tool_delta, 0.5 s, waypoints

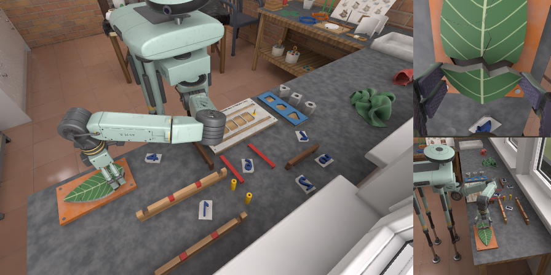R -347 588 354, 0 100 1, -59 -1 80, 98. Base. Camera 638, -1 75 66, 100 2 0

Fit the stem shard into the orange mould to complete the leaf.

R502498506500500500489 B500500500
